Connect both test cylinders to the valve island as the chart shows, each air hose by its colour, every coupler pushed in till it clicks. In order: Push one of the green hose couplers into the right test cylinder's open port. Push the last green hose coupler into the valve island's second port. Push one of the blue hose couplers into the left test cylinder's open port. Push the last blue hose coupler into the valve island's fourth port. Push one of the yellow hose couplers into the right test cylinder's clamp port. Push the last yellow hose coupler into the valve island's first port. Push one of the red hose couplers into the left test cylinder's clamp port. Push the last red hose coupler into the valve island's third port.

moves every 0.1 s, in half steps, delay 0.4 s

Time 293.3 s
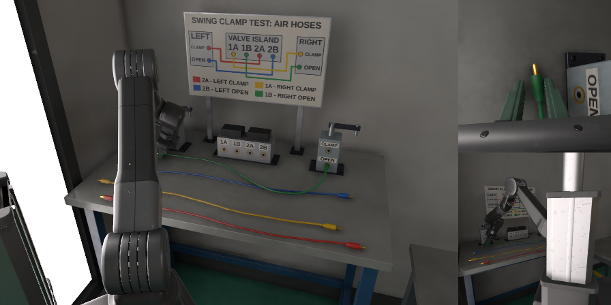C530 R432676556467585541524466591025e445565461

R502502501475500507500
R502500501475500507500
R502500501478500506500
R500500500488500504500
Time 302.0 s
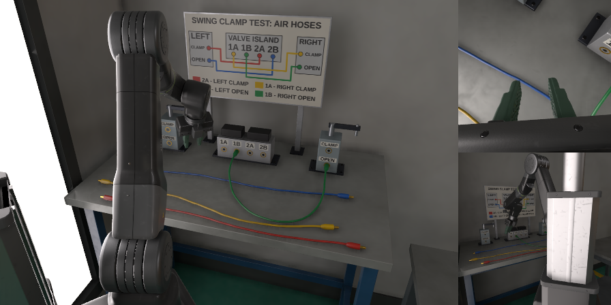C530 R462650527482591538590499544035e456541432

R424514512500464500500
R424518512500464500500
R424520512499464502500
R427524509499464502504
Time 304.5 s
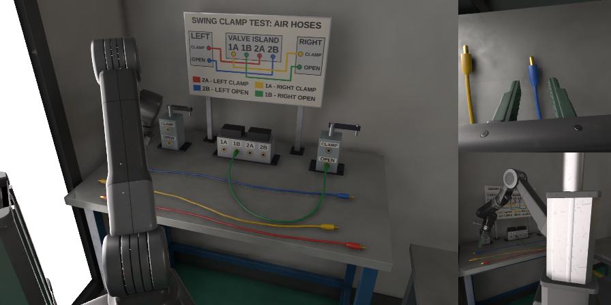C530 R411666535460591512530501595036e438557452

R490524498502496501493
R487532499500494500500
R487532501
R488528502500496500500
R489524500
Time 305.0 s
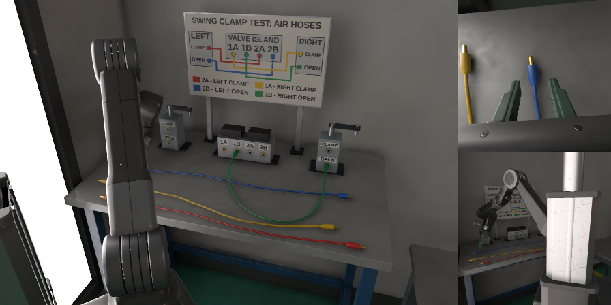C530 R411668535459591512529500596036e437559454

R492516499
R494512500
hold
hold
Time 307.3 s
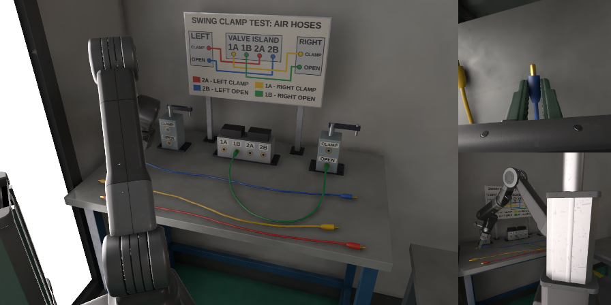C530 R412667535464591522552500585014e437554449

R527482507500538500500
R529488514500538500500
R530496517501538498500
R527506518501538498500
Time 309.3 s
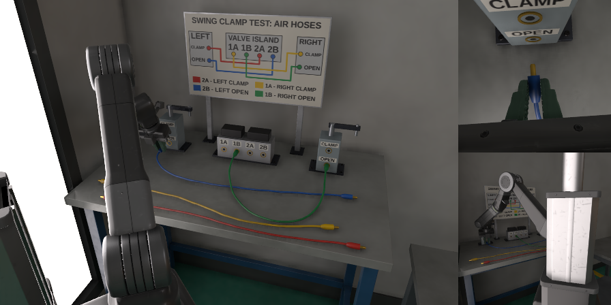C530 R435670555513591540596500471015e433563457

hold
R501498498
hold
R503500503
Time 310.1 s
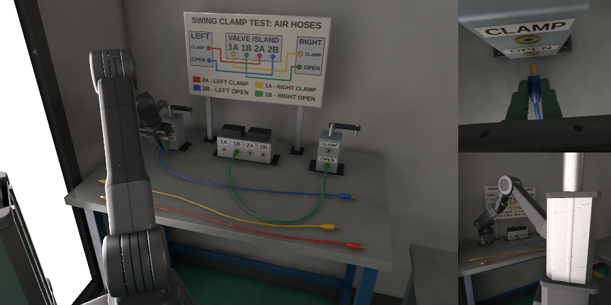C530 R436670558513591540595500470015e433565459

R505498513
R505498513
R505500513
R507500516
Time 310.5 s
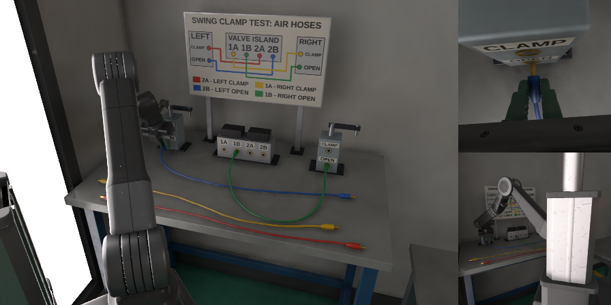C530 R437671561513591540595500470015e434567461

R507500516
R508500518
R507500520
hold
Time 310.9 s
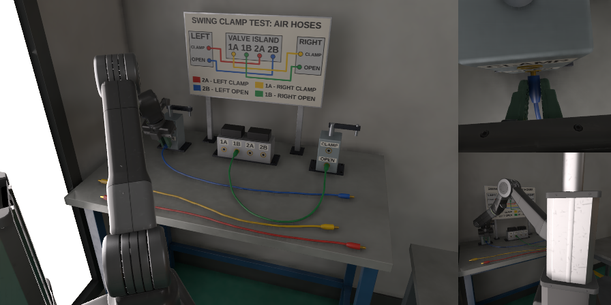C530 R438670564513591540595500470015e434569462

R505500513
hold
hold
R504500506
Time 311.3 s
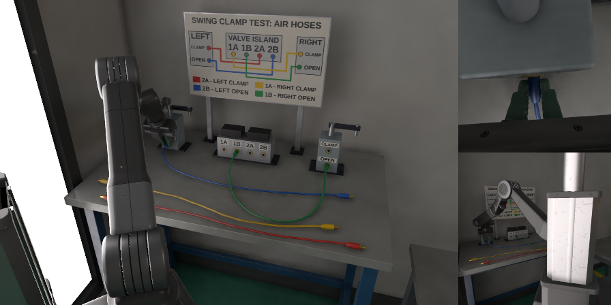C530 R438671565513591538595499470015e434570463

R502500501504498500516
R503500499
hold
hold
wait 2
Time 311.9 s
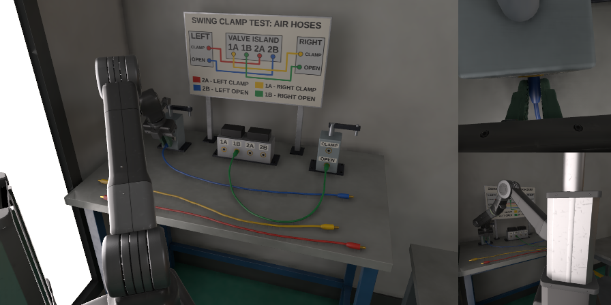C530 R438671565513591539596499471014e434570463

R500494496
R497482486
R494466474500502500500
R499452461500506500500
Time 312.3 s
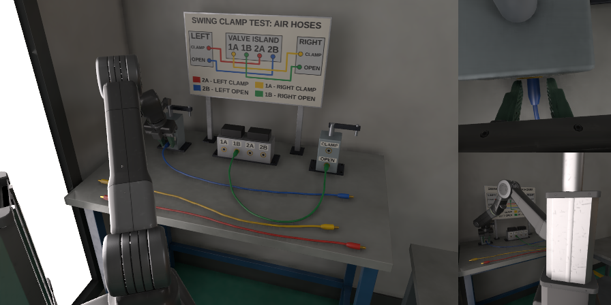C530 R438671565513591540596500471031e434569463

R509446447500510500500
R529446434500518500500
R549450427500524500500
R565460425500526500500
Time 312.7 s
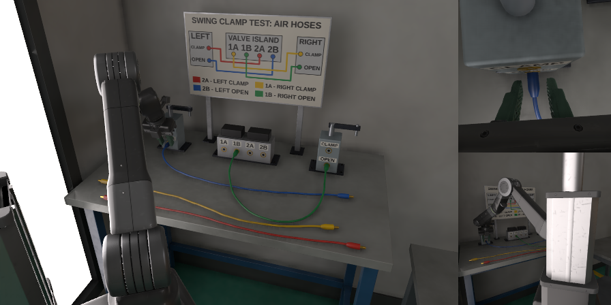C530 R437666561513591540595500470031e434564458

R574470424500528500504
R583478428500530500500
R590482433500528500500
R594486439498528499500
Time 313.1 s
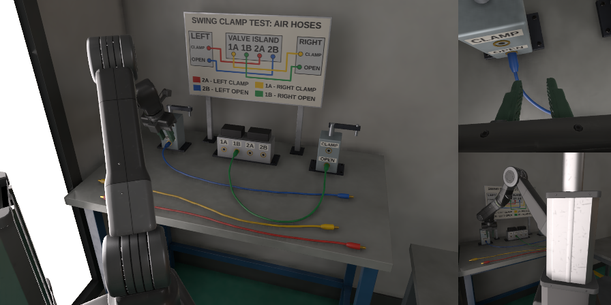C530 R445655547519591538590500456031e439551446

R594490443498528499500
R597496449500528500500
R601498453500528500500
R604500458498528499500
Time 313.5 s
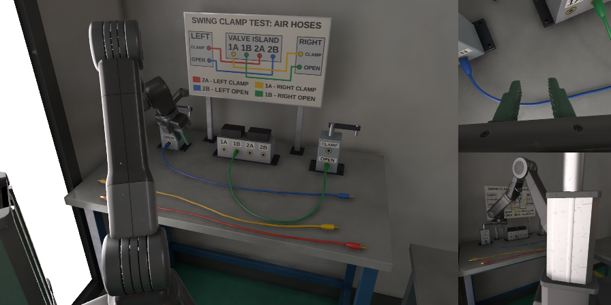C530 R463650532526590534579500438035e446544437

R603504460498528499503
R604506463501528498500
R605506465501528498500
R605506465500528500500
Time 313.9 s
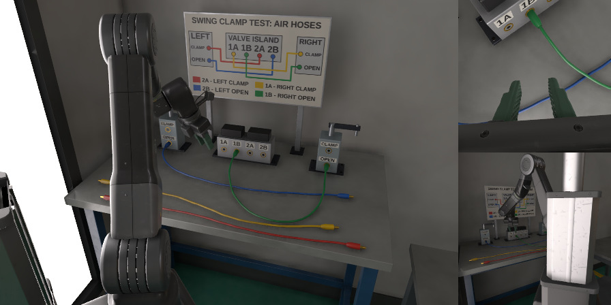C530 R485650522532591527564500423035e455541433

R603506464500528500497
R602506466501528498500
R602506466501528498500
R603510464500528500507
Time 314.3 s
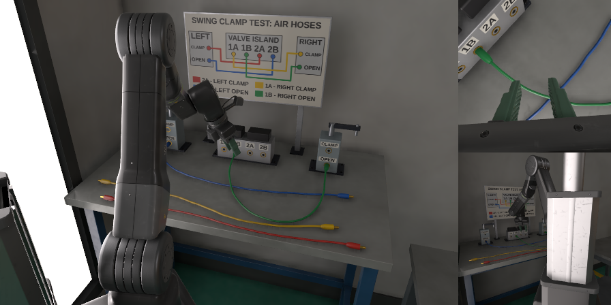C530 R508651514537591519546500411038e463542434

R603512464500528500500
R602514466499526497500
R601516465499526497500
R601518464501528498500
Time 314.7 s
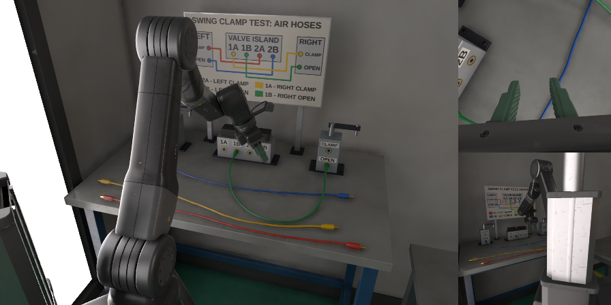C530 R531653507540591511526500404034e474545436

R599520465501528498500
R594524465500526500504
R587524466500524500500
R577522471501520498497
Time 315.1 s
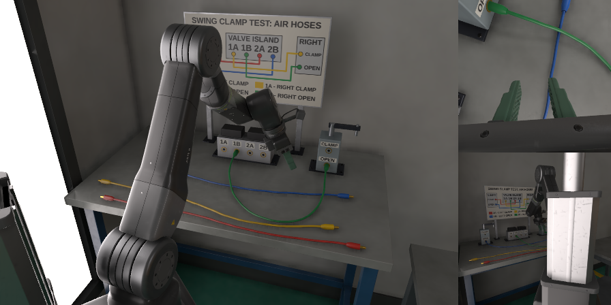C530 R553657499542591502506500400035e485551439

R564520476501514498500
R549516481501508498500
R534510486
R516504492
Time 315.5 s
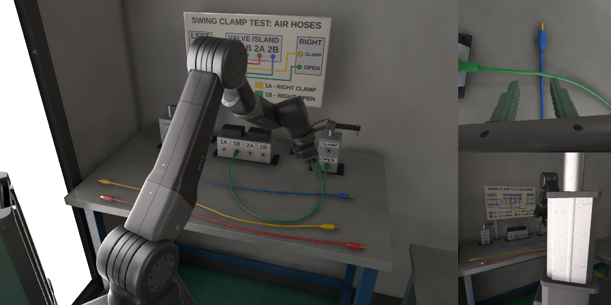C530 R574662493541591494487500401039e497558442

R506500496500500500500
hold
hold
hold
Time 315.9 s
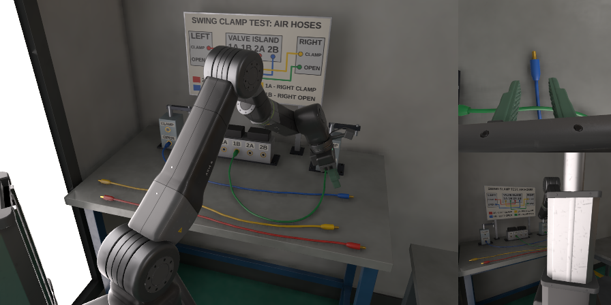C530 R583666489542591492481500402036e502562443

hold
hold
hold
R496498498
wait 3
R506510496500500500497
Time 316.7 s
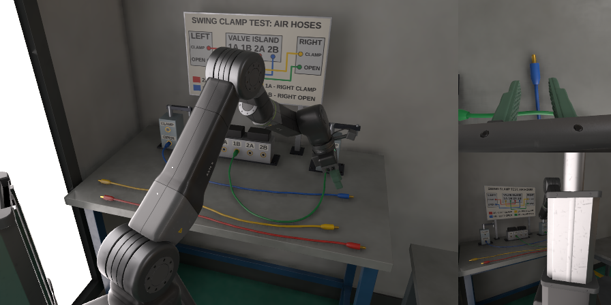C530 R584666489542591492481500402036e503562443

R513524495500500500490
R516532493
R514532493500502500500
R513528495
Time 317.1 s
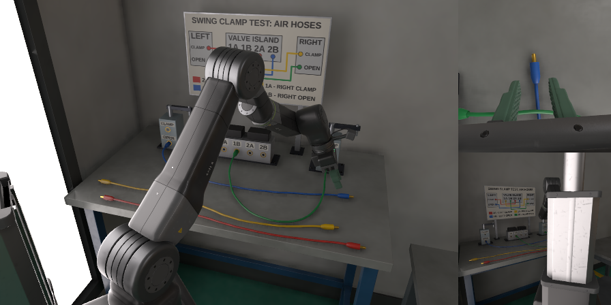C530 R583666489542591492481500402036e503562443

R510524496500500500503
R509520495
R506514496
hold
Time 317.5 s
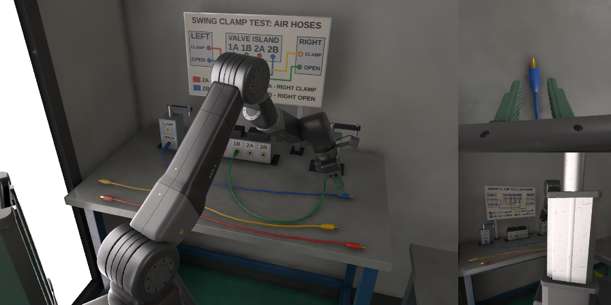C530 R587673488541591491480500402026e507567445

R501500498
R499498497501500498472
hold
hold
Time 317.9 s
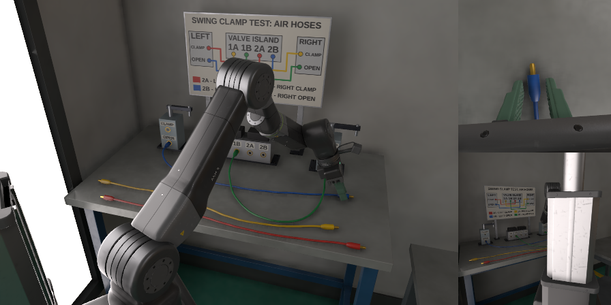C530 R589677488541591491481499402029e508569446

hold
hold
hold
hold
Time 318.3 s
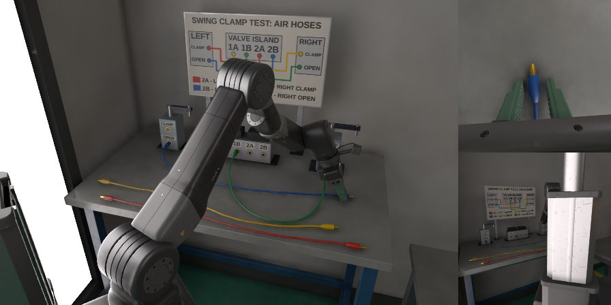C530 R589677488542590492481500402017e508569446

hold
R491478501500498500500
R480460502500496500500
R469452507502486501500
R461454510502476501500
R452454513500468500500
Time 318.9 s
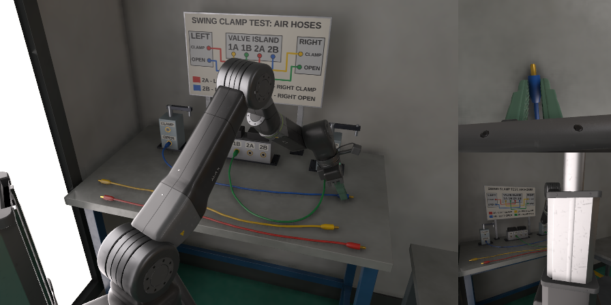C530 R588677488542590491481500402015e507568445

R444456516499464502500
R438460520499462502500
R434464523500462500500
R433470522500462500500
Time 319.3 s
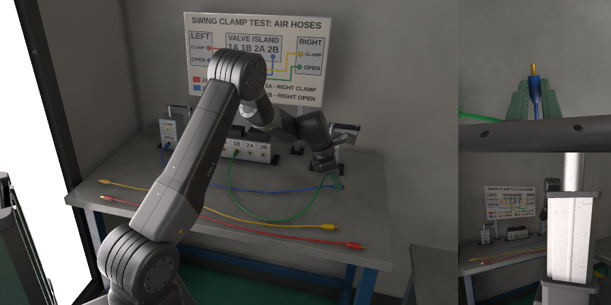C530 R581667490543590498494500400015e500559441

R431474521500462500500
R429482521501462503500
R427488520501462503500
R426494522500462500500
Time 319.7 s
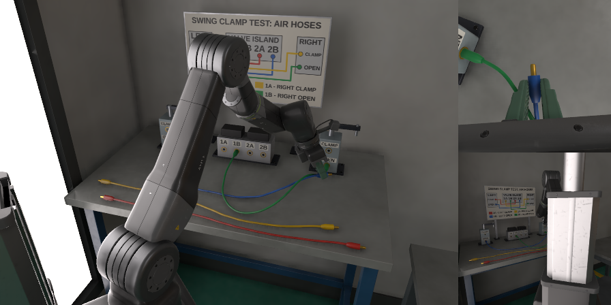C530 R568659495542590509523500403015e491551436

R426500522500462500500
R428506523500462500500
R428510523500462500500
R431512526501462503500
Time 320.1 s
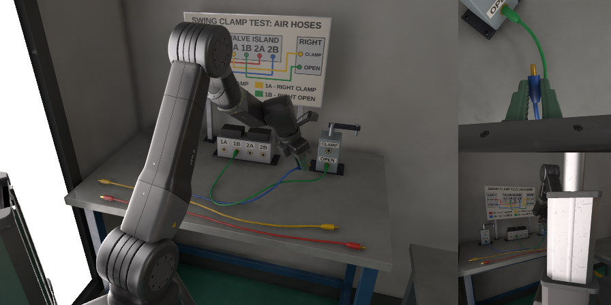C530 R552656500537591521550500413015e483545433

R436516530501462503500
R443524539500462500500
R453528546500462500500
R468528552500464500500
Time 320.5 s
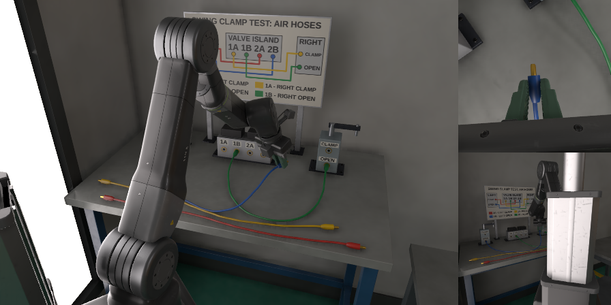C530 R537658505530591530573499431015e478544432

R483528553500468500500
R493522553501476503500
R501514550501484503500
R507508542500492500500
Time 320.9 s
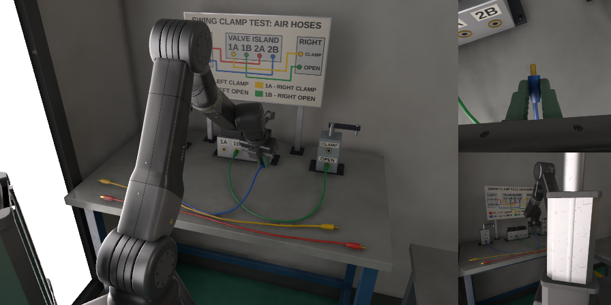C530 R525664515519591537589500455015e476547439

R508502529
R503498514
hold
hold
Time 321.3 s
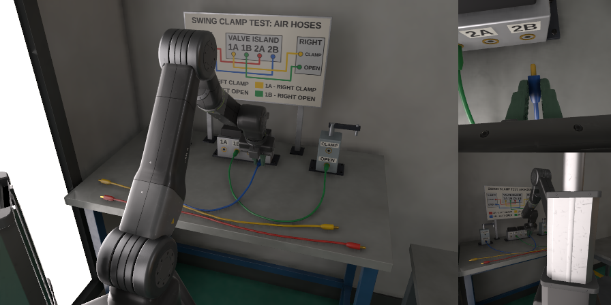C530 R524669527512591540595500470015e479554446

hold
R503498503
R503500508
R504500510
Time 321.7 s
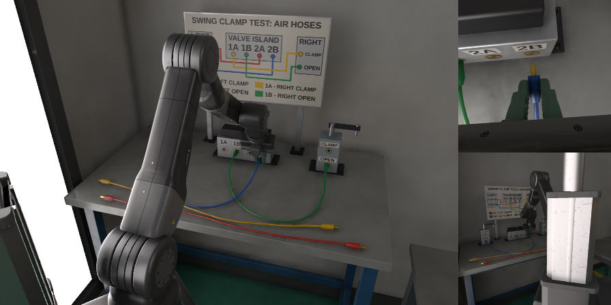C530 R525669530513591540595500470015e479555447

R504498512
R503498514
R504498512
R504498512
